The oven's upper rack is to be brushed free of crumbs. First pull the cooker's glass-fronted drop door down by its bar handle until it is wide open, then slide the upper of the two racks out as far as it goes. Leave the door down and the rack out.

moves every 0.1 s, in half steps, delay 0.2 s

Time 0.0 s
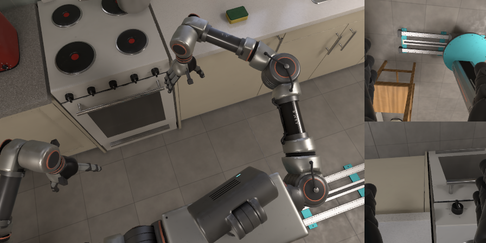C566 R496731398500600500405500468126t500425645i523574647m500574647r477574647e574685375 L402724300500600500595500532126t500576645i523426647m500426647r477426647e374692226

hold
B500497500
B500490500
B500480500
B500469500
B499460499
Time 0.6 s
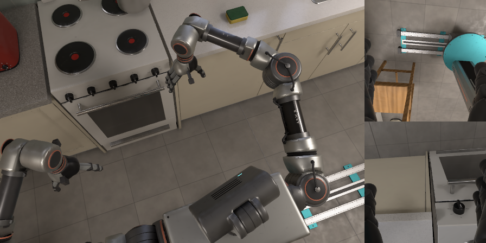C566 R499731399500600500405500468126t500425645i523574647m500574647r477574647e578685376 L405724301500600500595500532126t500576645i523426647m500426647r477426647e378692227

B499452499
B500446500
B500441500
B500437499
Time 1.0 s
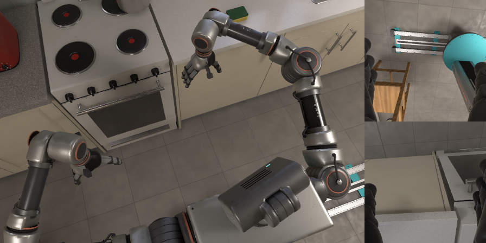C566 R519731406500600500405500468126t500425645i523574647m500574647r477574647e598685383 L425724307500600500595500532126t500576645i523426647m500426647r477426647e398692234

B499434499
B499433500
B500434500
B500437499
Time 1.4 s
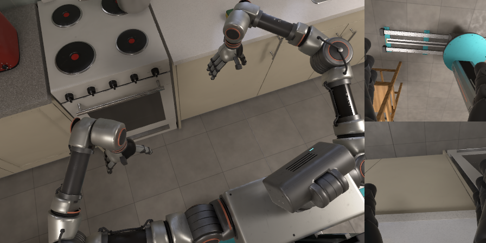C566 R548731415500600500405500468126t500425645i523574647m500574647r477574647e626685392 L453724317500600500595500532126t500576645i523426647m500426647r477426647e425692243

B500440499
B500445500
B499452500
B499460500
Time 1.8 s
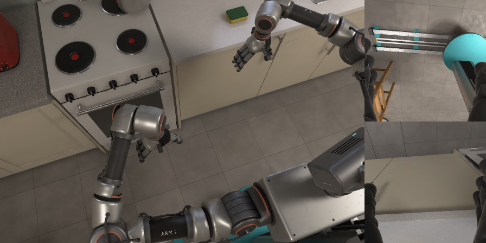C566 R570731423500600500405500468126t500425645i523574647m500574647r477574647e646685398 L476724325500600500595500532126t500576645i523426647m500426647r477426647e445692250

B501469500
B500479500
B499488499
hold
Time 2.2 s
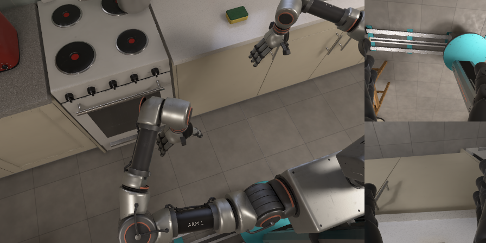C566 R587731429500600500405500468126t500425645i523574647m500574647r477574647e665685405 L493724331500600500595501532126t500576645i523426647m500426647r477426647e465692257

hold
hold
hold
hold
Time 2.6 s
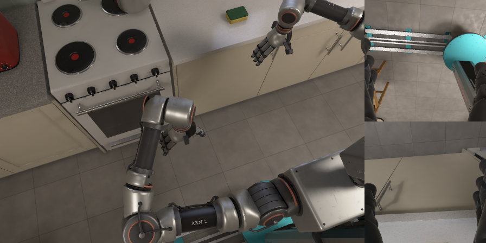C566 R588731429500600500405500468126t500425645i523574647m500574647r477574647e667685405 L493724331500600500595500532126t500576645i523426647m500426647r477426647e465692257

hold
R500504500 L500504500
R498510499e500510500 L499510502e500510500
R500516500e500518500 L500516500e500518500
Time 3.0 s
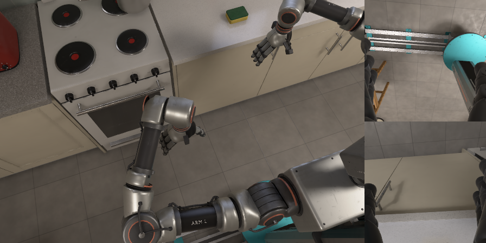C566 R588731429500600500405500468126t500425645i523574647m500574647r477574647e667685405 L494724331500600500595500532126t500576645i523426647m500426647r477426647e465692257

R500522500e500524500 L500522500e500524500
R500530500e500530500 L500530500e500530500
R500538500e500536500 L500536500e500536500
R499542502e500540500 L500542500e500540500
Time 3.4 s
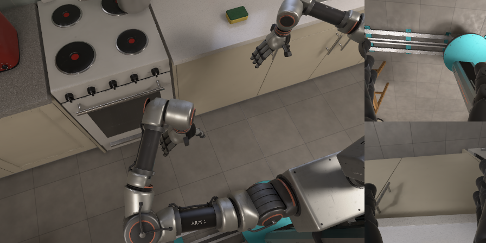C566 R588736429500600500405500468126t500425645i523574647m500574647r477574647e667691405 L494729331500600500595500532126t500576645i523426647m500426647r477426647e465698257

R500548500e502544501 L500548500e498544499
R500546500e502542501 L500546500e498544499
R500538500e500538500 L500538500e500538500
R500538500e500538500 L500538500e500538500
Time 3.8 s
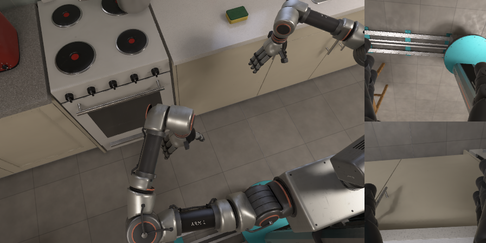C566 R588746429500600500405500468126t500425645i523574647m500574647r477574647e667700405 L494739331500600500595500532126t500576645i523426647m500426647r477426647e465707257

R500540500e500538500 L500540500e500540500
R502538501e500538500 L500538500e500538500
R500536500e500538500 L500538500e500538500
R500536500e500538500 L500536500e500538500
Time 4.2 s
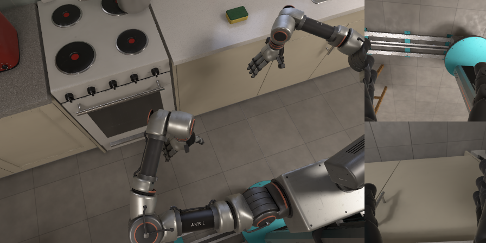C566 R588755429500600500405500468126t500425645i523574647m500574647r477574647e667708405 L493748331500600500595500532126t500576645i523426647m500426647r477426647e465716257

R500536500e500536500 L500536500e500536500
R500536500e500536500 L500536500e500536500
R500536500e500536500 L500536500e500536500
R500538500e500536500 L500536500e500536500
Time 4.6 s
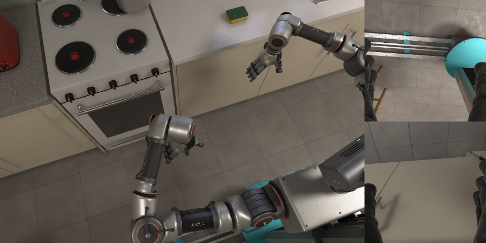C566 R588762429500600500405500468126t500425645i523574647m500574647r477574647e667715405 L493755331500600500595500532126t500576645i523426647m500426647r477426647e465722257

R500538500e500536500 L500538500e500536500
R500534500e500536500 L500536500e500536500
R500534500e500536500 L500534500e500536500
R500536500e500536500 L500536500e500536500
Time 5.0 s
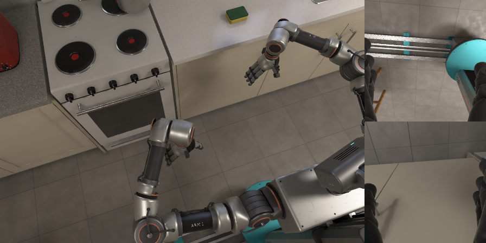C566 R588771429500600500405500468126t500425645i523574647m500574647r477574647e667725405 L493765331500600500595500532126t500576645i523426647m500426647r477426647e465732257

R500536500e500536500 L500534500e500536500
R500536500e500536500 L500536500e500536500
R500536500e500536500 L500538500e500536500
R500534500e500534500 L500534500e500534500
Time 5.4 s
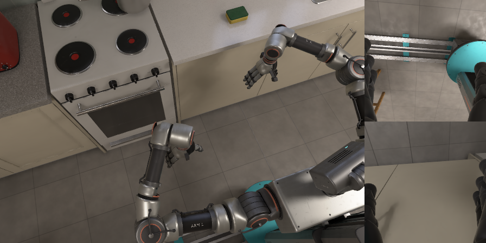C566 R588778429500600500405500468126t500425645i523574647m500574647r477574647e667731405 L493771331500600500595500532126t500576645i523426647m500426647r477426647e465738257

R500534500e500534500 L500534500e500534500
R500532500e500534500 L500532500e500534500
R500534500e500534500 L500534500e500534500
R500534500e500534500 L500532500e500532500
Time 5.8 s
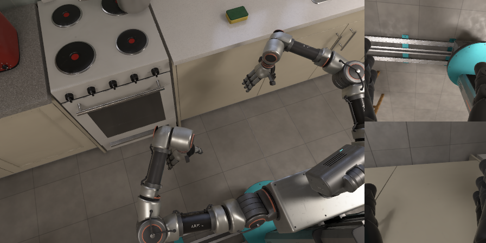C566 R588787429500600500405500468126t500425645i523574647m500574647r477574647e667740405 L493780331500600500595500532126t500576645i523426647m500426647r477426647e465748257

R500534500e500534500 L500534500e500534500
R500534500e500534500 L500534500e500534500
R500534500e500534500 L500534500e500534500
R500534500e500534500 L500534500e500534500
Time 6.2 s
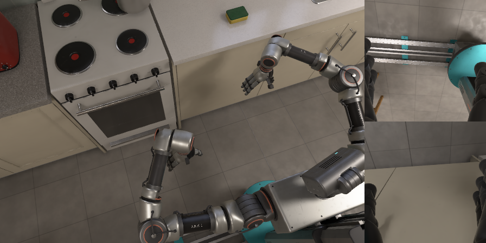C566 R588793429500600500405500468126t500425645i523574647m500574647r477574647e667746405 L493787331500600500595500532126t500576645i523426647m500426647r477426647e465753257

R500534500e500534500 L500534500e500534500
R500534500e500534500 L500536500e500534500
R500534500e500534500 L500534500e500534500
R500534500e500534500 L500532500e500534500
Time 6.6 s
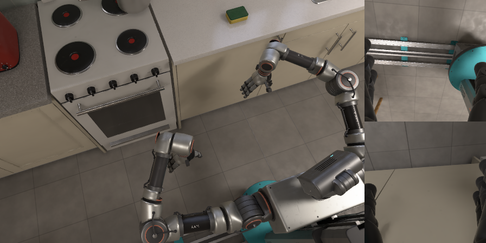C566 R588802429500600500405500468126t500425645i523574647m500574647r477574647e667756405 L493795331500600500595500532126t500576645i523426647m500426647r477426647e465763257

R500532500e500534500 L500532500e500534500
R500534500e500534500 L500534500e500534500
R500534500e500534500 L500534500e500534500
R500534500e500534500 L500534500e500534500
